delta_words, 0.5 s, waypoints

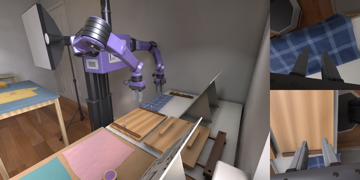R 6 324 777, 0 100 1, -81 0 58, 32. L 206 387 1095, 0 100 0, 94 0 35, 31. Base. Camera 1239, -1 32 95, 100 3 0

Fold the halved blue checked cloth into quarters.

R left 9 up 3 near 17 tipaway 0 L left 21 down 11 near 47 ccw 33
